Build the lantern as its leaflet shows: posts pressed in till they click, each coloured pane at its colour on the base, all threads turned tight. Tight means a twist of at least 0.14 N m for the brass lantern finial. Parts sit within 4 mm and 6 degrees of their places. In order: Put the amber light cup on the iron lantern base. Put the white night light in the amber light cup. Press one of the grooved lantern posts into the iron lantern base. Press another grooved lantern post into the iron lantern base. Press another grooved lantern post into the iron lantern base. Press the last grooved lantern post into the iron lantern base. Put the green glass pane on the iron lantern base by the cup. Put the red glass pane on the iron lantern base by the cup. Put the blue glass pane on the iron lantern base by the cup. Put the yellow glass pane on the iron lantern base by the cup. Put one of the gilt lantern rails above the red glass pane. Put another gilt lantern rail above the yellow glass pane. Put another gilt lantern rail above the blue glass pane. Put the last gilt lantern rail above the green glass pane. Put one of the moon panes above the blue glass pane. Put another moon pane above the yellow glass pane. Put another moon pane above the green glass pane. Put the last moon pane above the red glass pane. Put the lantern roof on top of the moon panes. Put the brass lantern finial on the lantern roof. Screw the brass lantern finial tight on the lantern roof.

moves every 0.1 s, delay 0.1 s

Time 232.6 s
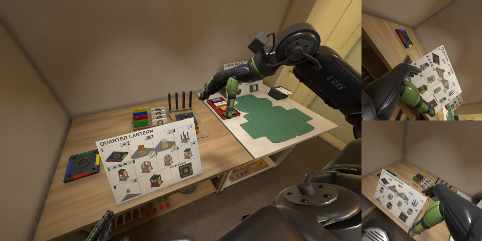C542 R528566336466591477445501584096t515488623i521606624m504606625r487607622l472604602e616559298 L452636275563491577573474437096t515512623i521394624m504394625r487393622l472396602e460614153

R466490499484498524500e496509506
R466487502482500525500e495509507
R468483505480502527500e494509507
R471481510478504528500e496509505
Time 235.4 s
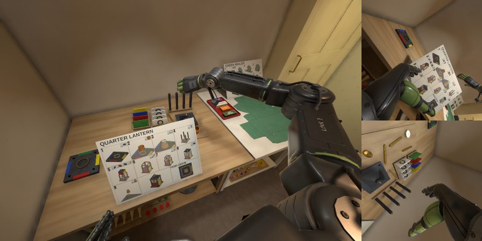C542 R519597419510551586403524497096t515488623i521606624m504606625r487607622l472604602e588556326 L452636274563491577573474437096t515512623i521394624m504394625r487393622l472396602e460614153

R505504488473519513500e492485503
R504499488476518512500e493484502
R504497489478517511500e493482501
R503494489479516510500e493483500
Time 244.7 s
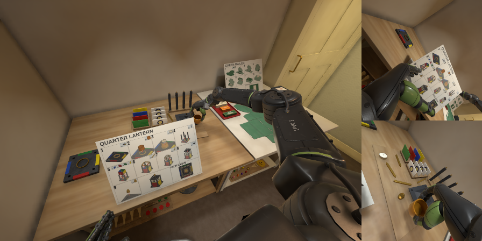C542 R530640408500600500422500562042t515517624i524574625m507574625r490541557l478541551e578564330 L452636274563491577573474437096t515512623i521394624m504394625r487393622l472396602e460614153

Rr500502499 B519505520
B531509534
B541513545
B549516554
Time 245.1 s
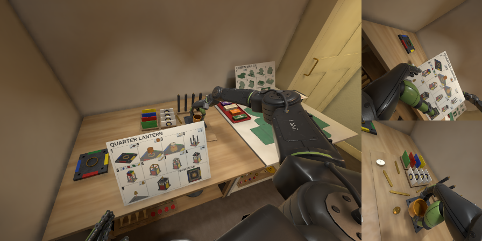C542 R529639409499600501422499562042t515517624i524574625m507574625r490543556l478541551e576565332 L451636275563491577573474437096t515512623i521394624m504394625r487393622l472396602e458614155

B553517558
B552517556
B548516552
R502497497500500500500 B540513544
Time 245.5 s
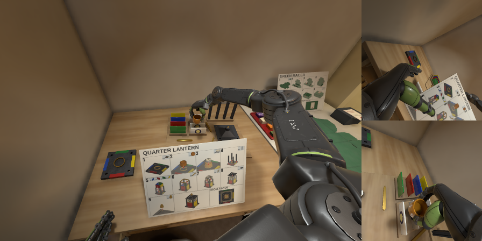C542 R529640407500600500421500562042t515517624i524574625m507574625r490543556l478541551e578564329 L452636274563492577573474437096t515512623i521394624m504394625r487393622l472396602e460614152

B529509533
B517505519
hold
hold
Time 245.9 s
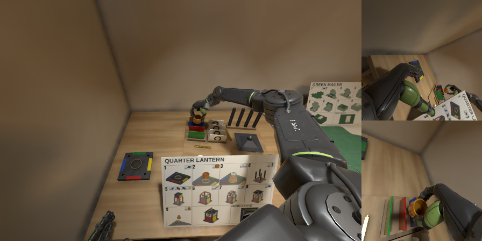C542 R531640407500600500421501562042t515517624i524574625m507574625r490543556l478541551e581564328 L453636273563491577573474437096t515512623i521394624m504394625r487393622l472396602e463613151

hold
hold
hold
hold
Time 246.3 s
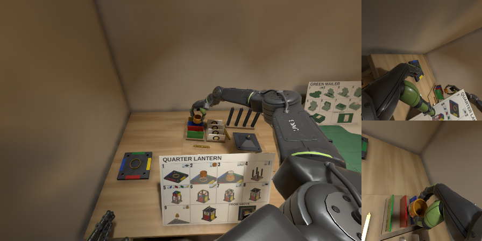C542 R530640408500600500421500562042t515517624i524574625m507574625r490543556l478541551e577565331 L452636275563491577573474437096t515512623i521394624m504394625r487393622l472396602e460614154

hold
hold
hold
R498491497
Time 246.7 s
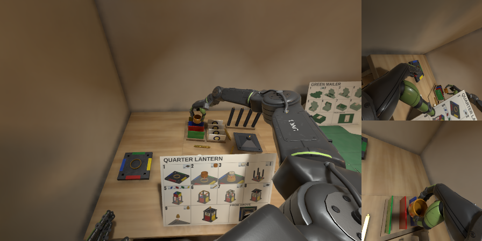C542 R530640408500600500421500562042t515517624i524574625m507574625r490543556l478541551e578565330 L452636274563491577573474437096t515512623i521394624m504394625r487393622l472396602e460614153

R493486495500498500500
R484489488500496500500
R476496480500493500500
R468501475500491500500t502516498i498492499
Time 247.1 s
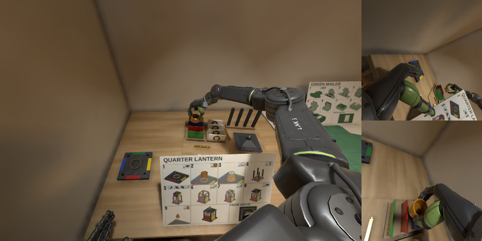C542 R525636404500600500419500558042t515517624i524574625m507574625r490543556l478541551e579562330 L452636274563491577573474437096t515512623i521394624m504394625r487393622l472396602e460614153

R462505471500490500500e494495502
R460507469500489500500e490495504
R460507469500489500500
R460508469500489500500
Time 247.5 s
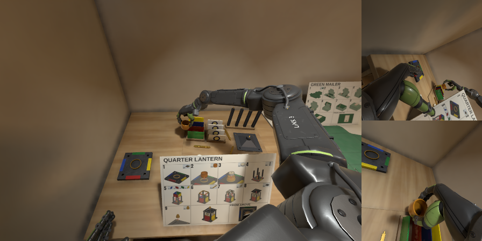C542 R511639394500600500412500547042t516517625i524575626m507574625r490543556l478541551e577560331 L452636274563491577573474437096t515512623i521394624m504394625r487393622l472396602e460614153

R461507469500489500500
R460507468500489501500
R459506469500489501500e479499505
R461506469500489500500
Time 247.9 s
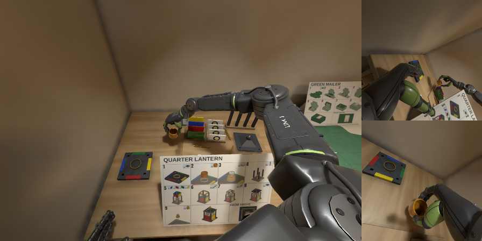C542 R491643379499600500404500529042t516517625i523575626m507574625r490543556l478541551e570562333 L452636274563491577573474437096t515512623i521394624m504394625r487393622l472396602e460614153

R461507470500489500500
R460508468500489500500t500516497
R460507469500489500500
R460507469500489501500e469505502
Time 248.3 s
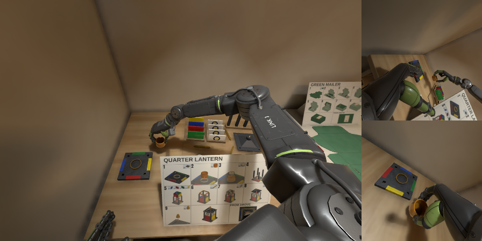C542 R476647368500600500401500515042t516517625i523574626m507574625r490543556l478541551e559563335 L452636274563491577573474437096t515512623i521394624m504394625r487393622l472396602e461614153

R462507470500490501500e468505501
R462506470501490500500
R464506471501490500500 L500499499
R470509476500491500500
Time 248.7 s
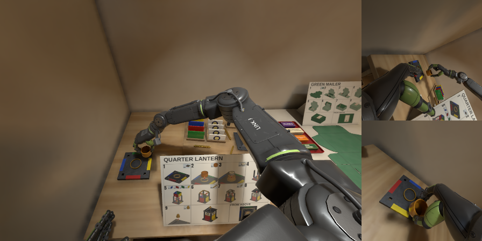C542 R459649355500600500400500499042t516517625i523574626m507574625r490543556l478541551e545565336 L452636274563491577573474437096t515512623i521394624m504394625r487393622l472396602e460614153

R477512481500493501500
R488513489t499515497i500493499
R495512495500499500500
R500507499
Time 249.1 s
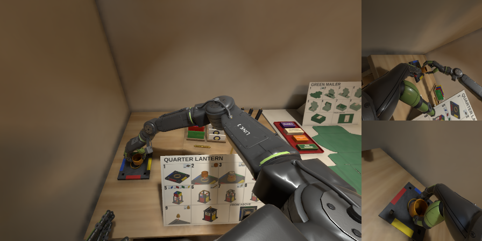C542 R448655347499600500401499489042t515517624i524574626m507574625r490543556l478541551e537572334 L452636275563491577573474437096t515512623i521394624m504394625r487393622l472396602e461614153

hold
hold
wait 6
Rt502516498i499494499
hold
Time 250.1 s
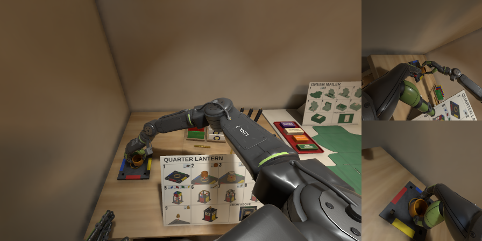C542 R448657347500600500401500488042t515517624i524573626m507574625r490543556l478541551e536573334 L452636274563491577573474437096t515512623i521394624m504394625r487393622l472396602e460614153

hold
R496501500501500502500
R492503500501500503500
R491504499501500503500
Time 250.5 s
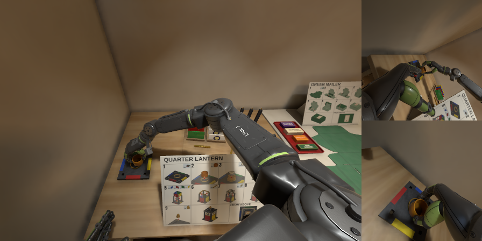C542 R448657347499600500401499488042t516517625i524573626m507574625r490543556l478541551e536574334 L452636275563491577573474437096t515512623i521394624m504394625r487393622l472396602e460614153

R492504499501500503500
R495502499
hold
hold
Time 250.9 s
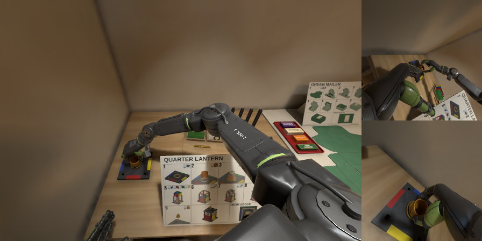C542 R444659347495600501401495488042t516517625i524573626m507574625r490543556l478541551e534577333 L452636274563491577573474437096t515512623i521394624m504394625r487393622l472396602e461614153

hold
hold
R500498499499500497500
R500498499498500495500e489494499
R499501499498500496500
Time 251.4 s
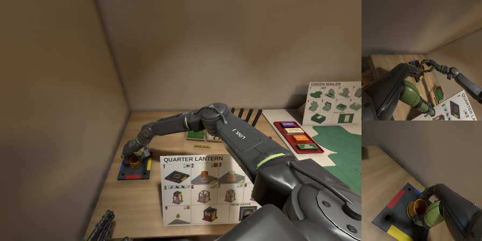C542 R444659347497600500401498488042t516517625i524573626m507574625r490543556l478541551e533577333 L452636274563491577573474437096t515512623i521394624m504394625r487393622l472396602e460614153

R500504499
R501506499
R501505500
R501503500
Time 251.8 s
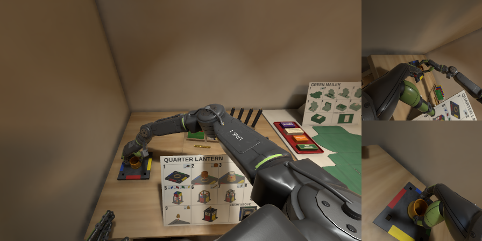C542 R444662347500600499401500488042t516517625i524573626m507574625r490543556l478541551e530578332 L452636274563491577573474437096t515512623i521394624m504394625r487393622l472396602e461614153

hold
hold
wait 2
Rt500508499i499497500m500496499 Lt500489501i500511501m500512500r500512500l500509504
Rt500499500i500499500m500499500
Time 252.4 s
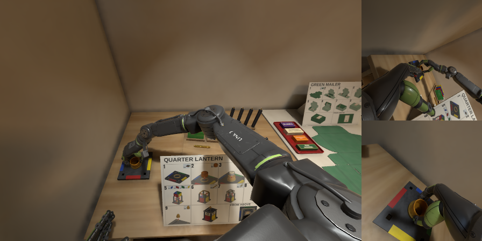C542 R444662347500600499401500488042t516517625i524573626m507574625r490543556l478541551e530578332 L452636275563491577573474437096t515512623i521395624m504394625r487393622l472396602e461614153

Rt500498500i500502500m500502500 Lt500487501i500513501m500512500r500512500l500507504
Rt500496500i500504500m500504500 Lt500488500i500511500m500512500r500512500l501507503
Rt500491500i500512500m500511500r500499502l500499501 Lt500488500i500511500m500512500r500512500l501518503
Rt500490500i500512500m500511500r500497503l500498505 Lt500488500i500510500m500512500r500512500l501518502
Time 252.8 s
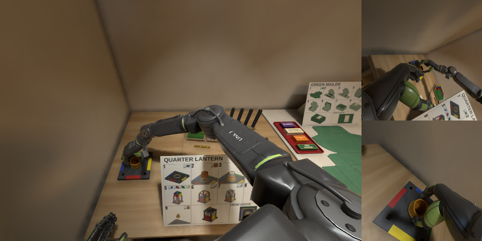C542 R444662347500600499401500488046t516515625i524576626m507576626r490543556l478541551e530578332 L452636275563491577573474437074t515498625i521410626m504408625r488408622l472405607e461614153

Rt499494500i500508500r500499505 Lt500489500i500511500m500512500r500512500l500514500
Rm500503500r500499503 Lt500490500i500512500m500512500r500512500l500511500
Rr500501505 Lt500491500i500512500m500512500r500512500l500505500
Rr500499505l501500502 Lt500491500i500506500m500505500r500505500l500505500
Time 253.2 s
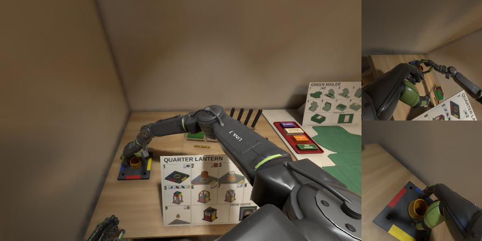C542 R444662347500600499401500488066t515506625i524587626m507587626r490541561l478539556e530578332 L452636275563491577573474437041t515482625i521426626m504426625r488426622l473427609e461614153

Rr500499505 Lt500497500i500505500m500505500r500505500
Lt500496500r500502500
Rl500500502 Lt500498499i500503499m500502499
Lt500491498i500506499m500503499
Rl500500502 Lt500498500i500501500m499500500
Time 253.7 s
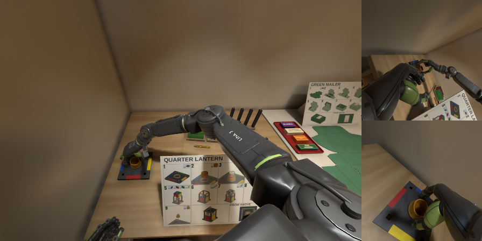C542 R444662347500600499401500488066t515506625i524587626m507587626r490540566l479539558e530578332 L452636275563491577573474437028t515475624i521433626m504433625r488432622l473430609e461614153

Li500499501m500500501
Li500497500
hold
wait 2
R501494499
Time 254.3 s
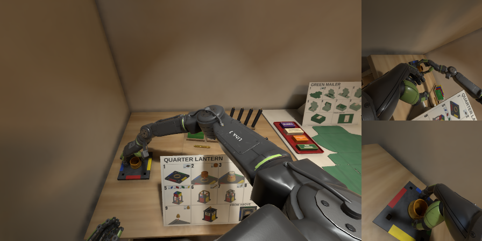C542 R444662347500600499401500488066t515506625i524587626m507587626r490540566l479539560e530578332 L452636275563491577573474437026t515473624i521433625m504433626r488432622l473430609e461614153

R501486499
R501476500
R502468499e507474506
R513469501500499500500
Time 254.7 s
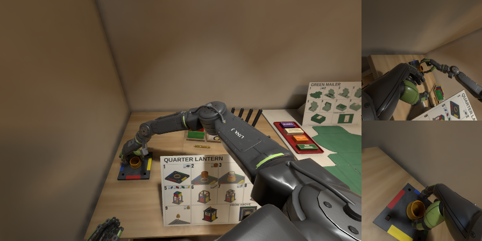C542 R444657347500600499401500488066t515506625i524587626m507587626r490540566l479539560e532574333 L452636274563491577573474437026t515473624i521433625m504433626r488432622l473430609e461614153

R532481503500498500500
R547494505500497500500
R553499506500496500500e546498504
R553502505500496500500e546499500
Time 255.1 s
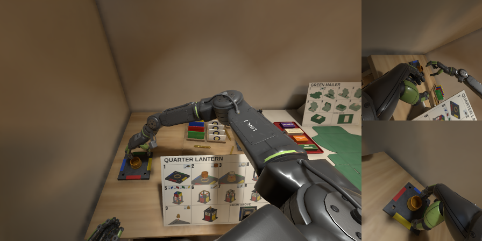C542 R453649348500600499401500486065t515506625i524587626m507587626r490540566l479539560e545567336 L452637275563491577573474437026t515473624i521433625m504433626r488432622l473430609e461614154

R553503505500497500500e546502497
R552503505500497500500e545503494
R552505505500496499500e543504491
R552503506500496499500e541502489
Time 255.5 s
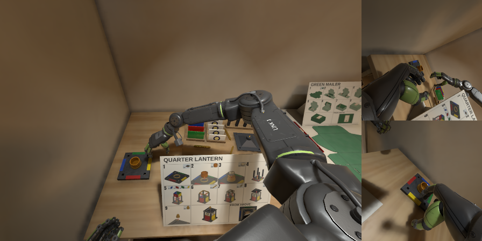C542 R479650351499600500402499481065t515506625i524587626m507587626r490540566l479539560e565567334 L452636274563491577573474437026t515473624i521433625m504433626r488432622l473430609e460614153

R552503506500496500500e539503487
R552504506499497500500e537503485
R552504506500497500500e533502485
R551504506500496499500e529501485
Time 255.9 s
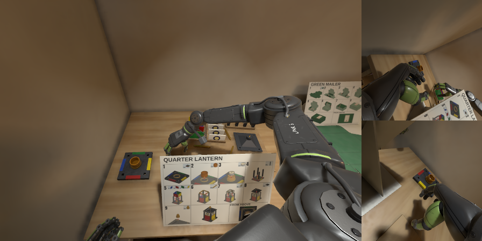C542 R499651353499600500403499475065t515506625i524587626m507587626r490540566l479539560e582568328 L452636274563491577573474437026t515473624i521433625m504433626r488432622l473430609e460614153

R550503505500496499500e526502485
R545504505500497500500e522501486
R537508504500498500500e515501490
R525510503
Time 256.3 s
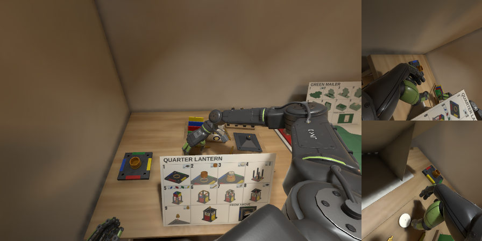C542 R524654355499600500405499470066t515506625i524587626m507587626r490540566l479539560e594569321 L452636275563491577573474437026t515473624i521433625m504433626r488432622l473430609e460614153

R513513501500499499500
R503510500
R499504500
R499500500
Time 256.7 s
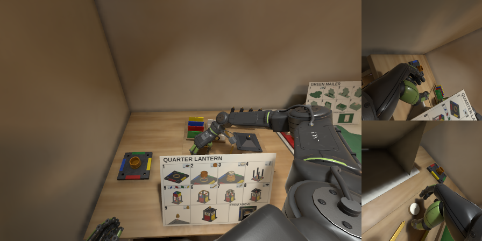C542 R531659356499600500405499469066t515506625i524587626m507587626r490540566l479539560e595571320 L452636274563491577573474437026t515473624i521433625m504433626r488432622l473430609e460614153

hold
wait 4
R498499500 L499499499
hold
hold
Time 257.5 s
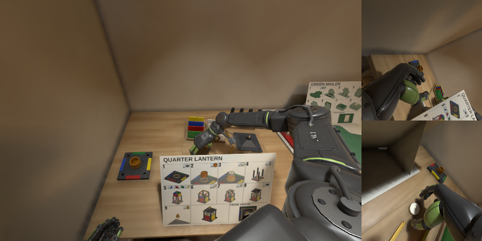C542 R531659356500600500405500468066t515506625i524587626m507587626r490540566l479539560e595571320 L452636274563491577573474437026t515473624i521433625m504433626r488432622l473430609e460614153

hold
Rt500503500i500497500m500495500
R499499499
Rm500495500
Rt500503500i500497500
hold
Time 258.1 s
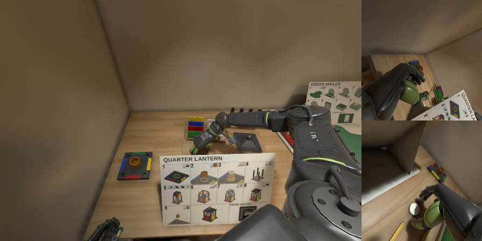C542 R531659356500600500405500469059t515509625i524584626m507582626r490540566l479539560e595571320 L452636274563491577573474437026t515473624i521433625m504433626r488432622l473430609e460614153

Rt500503500
Rt500501499m500498499
Rt500506499i499497499m500496499r500500498l500500498
Rt500501500i500498500m500499500r499500500l501500500
Ri500500499m500502500
R499502500t500498500i500502500r500500501l500500501
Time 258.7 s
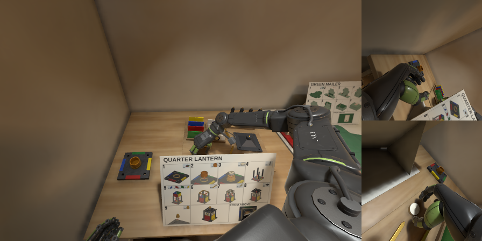C542 R531659356500600500405500469050t515514624i523580625m507579625r490540565l479539559e595571320 L452636274563491577573474437026t515473624i521433625m504433626r488432622l473430609e460614153

R498506500i500501500
R497511500
R498514500
R498514500
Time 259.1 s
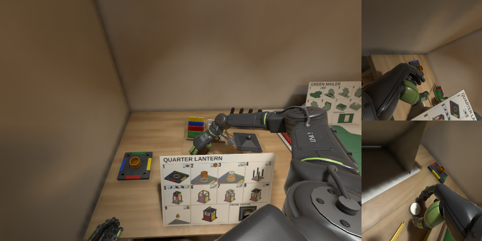C542 R530662356500600500405500468054t515513624i524581625m507582625r490540566l478539559e594573321 L452636274563491577573474437026t515473624i521433625m504433626r488432622l473430609e460614153

R499511499
R500506499
hold
R499500500
